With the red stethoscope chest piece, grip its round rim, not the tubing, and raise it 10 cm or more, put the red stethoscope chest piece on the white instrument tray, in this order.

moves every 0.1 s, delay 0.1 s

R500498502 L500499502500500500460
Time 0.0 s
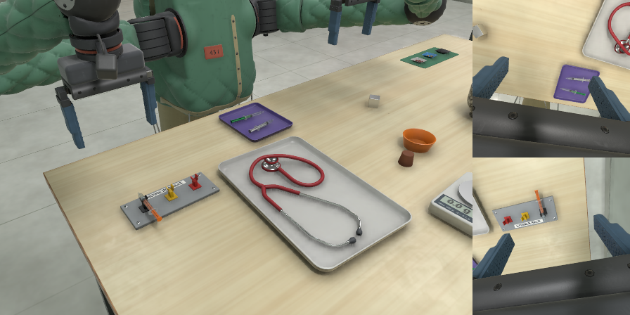C535 R452579380500600500419500441110e353578437 L568571470500600500419500441110e645570553

L495502498500498500460e497496496
L487507491500495500460e493487493
L477512484500492500460e488473491
L469516479500489500479e484463490
L464519475499488500500e476453486
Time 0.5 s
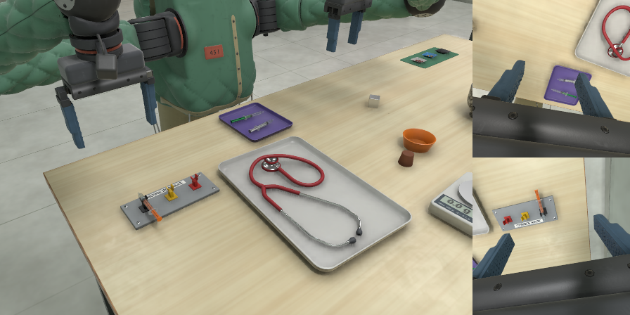C535 R452579380500600500419500441110e353578437 L559576463500600501426501433066e641559551

L462521472499488500500e473465478
L460523471499488500500e471485467
L460525471499488501500e472503461
L462527471499489501500e472509460
L463530473499489500500
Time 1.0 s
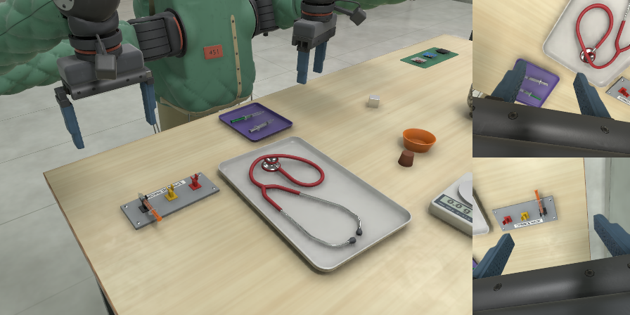C535 R452580380500600500419500441110e353578437 L540588449500600501441501419066e630549540

L465533476499488500500
L466538478499488500500
L473540481499488501500
L480537486499489501500
L487532491500490500500e487516483
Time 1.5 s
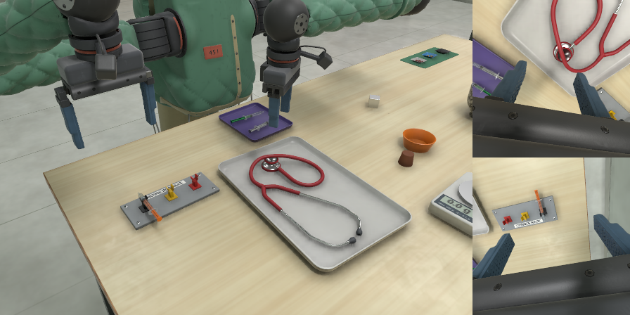C535 R452580380500600500419500441110e353578437 L523609436500600500461500408066e616557522

L491524494499492500500e489511487
L495514498499494500500
hold
hold
hold
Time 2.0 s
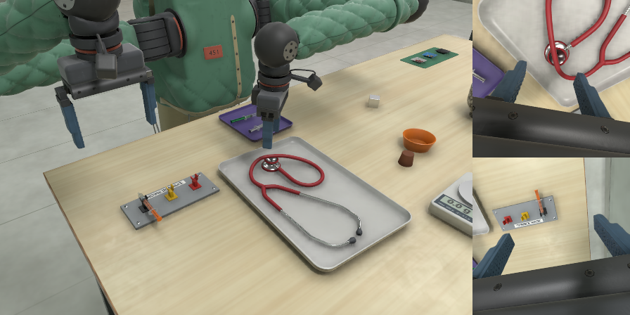C535 R452579380500600500419500441110e353578437 L521617434500600500469500405066e614559519

hold
hold
hold
L500497502
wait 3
L501505500500504500500
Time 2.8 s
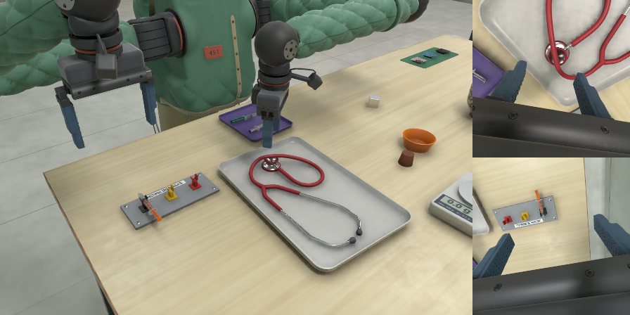C535 R452579380500600500419500441110e353578436 L521616434500600500469500405066e614559519

L501512498500508501500
L502519496
L502522495500502500500
L501523497
L500521499
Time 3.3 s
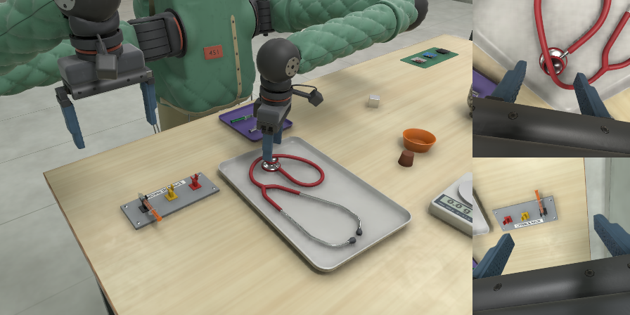C535 R452579380500600500419500441110e353578436 L521627432500600501462500407066e614566517

L500517500
L500514501
L500510502
L500505502
L500502501
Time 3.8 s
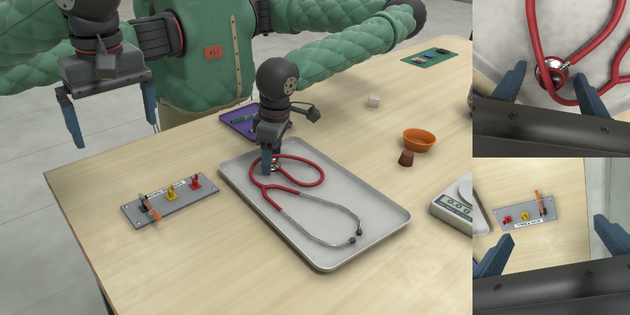C535 R452579380500600500419500441110e353578436 L521634431500600500462500407066e615570516

hold
hold
L500498502500500500470
hold
hold
L501498501
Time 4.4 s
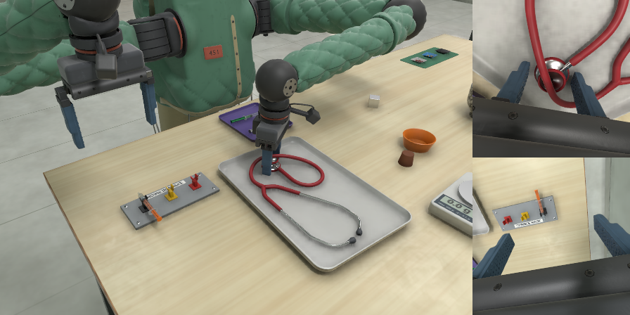C535 R452579380500600500419500441110e353578436 L521635431500600500462500407045e615570516

hold
hold
hold
L500492500
L501485499
L502476498
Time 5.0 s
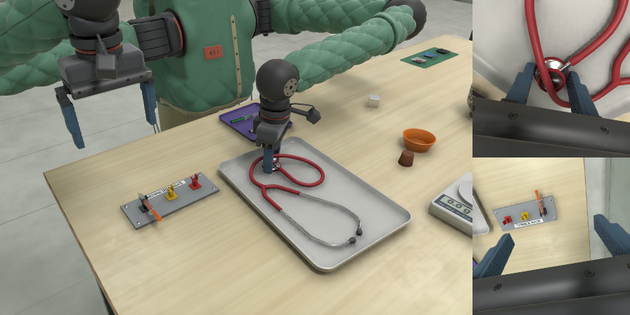C535 R452579380500600500419500441110e353578436 L521633431500600500462500407045e615569517

L503469497
L504462496
L504457495e493483499
L504459496e492482499
L504462496e492486498
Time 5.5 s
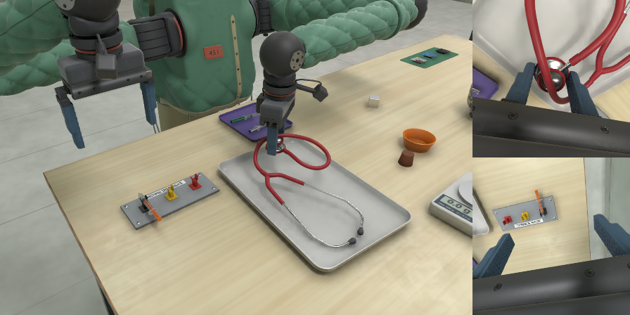C535 R452579380500600500419500441110e353578437 L523616428500600500462500407045e613559518

L503468497e492490497
L502477498e493495496
L501487499e494498496
hold
hold
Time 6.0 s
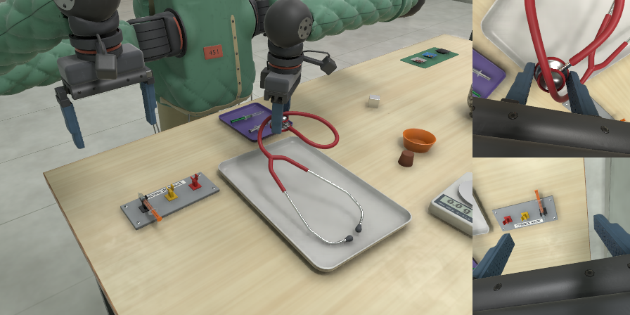C535 R452579380500600500419500441110e353578436 L524604426500600500462500407045e612554518

hold
hold
L499506503
L498515505
L497524507
L497528508
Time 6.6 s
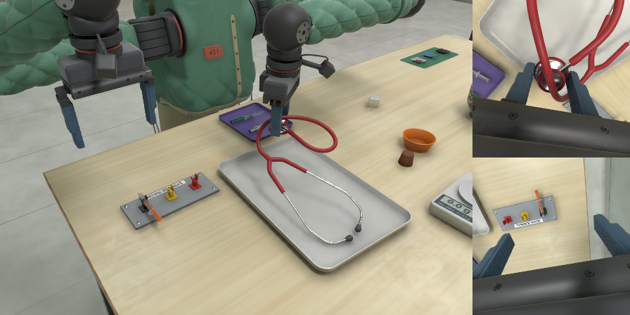C535 R452579380500600500419500441110e353578437 L523609427500600500462500407045e612558518

L497532508
L496534509
L496532508
L496529508
L497523506
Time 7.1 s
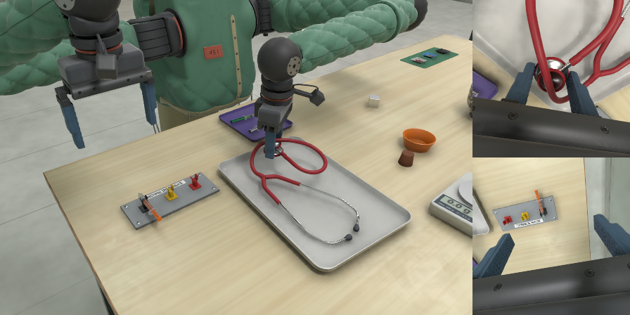C535 R452579380500600500419500441110e353578437 L521626431500600501462500407045e614567517

L498518505e498510496
L499512504e497507496
L499506503
L499502502
hold
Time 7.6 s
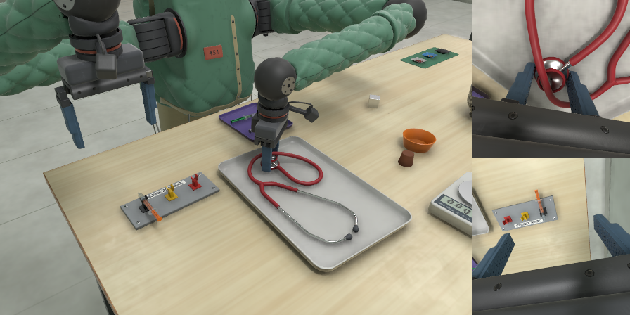C535 R452579380500600500419500441110e353578436 L520634433500600500462500407045e615569517

hold
L500499502500500500521
hold
hold
L501498501
L501496501
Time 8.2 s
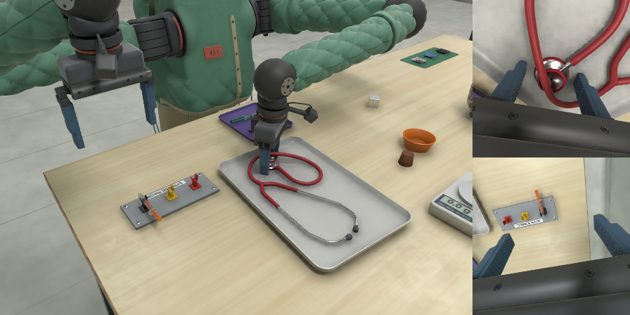C535 R452579380500600500419500441110e353578436 L520635433500600500462500407066e615569517

L500488501
L500478501
L500466501
L500457502
L500452502
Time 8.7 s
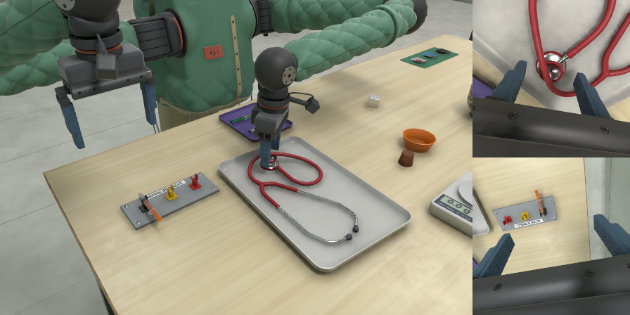C535 R452579380500600500419500441110e353578437 L520624433500600500462500407066e614563518

L500452502
L501458501
L501467501
L500481501
hold
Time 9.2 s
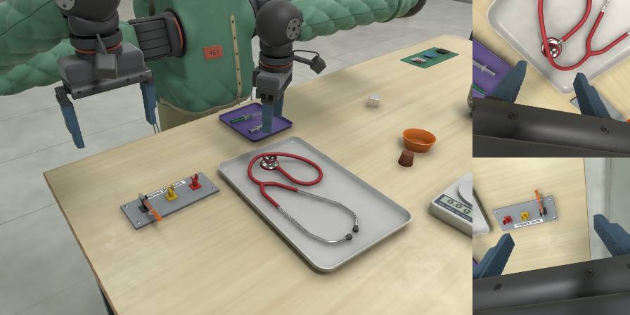C535 R452579380500600500419500441110e353578436 L520604433500600500462500407066e613554519

hold
hold
hold
hold
hold
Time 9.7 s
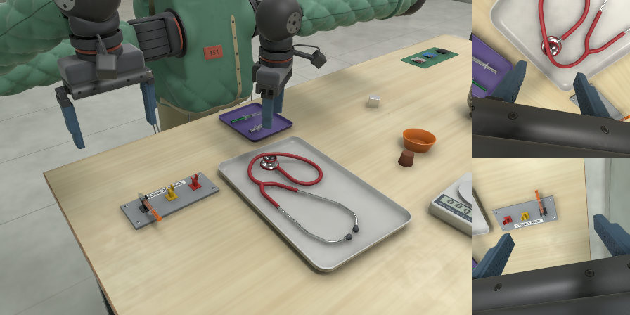C535 R452579380500600500419500441110e353578436 L520603433500600500462500407066e613554519

hold
hold
hold
hold
hold
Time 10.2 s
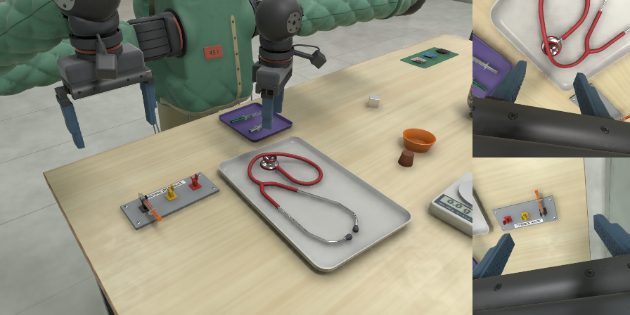C535 R452579380500600500419500441110e353578436 L520603433500600500462500407066e613554519

done
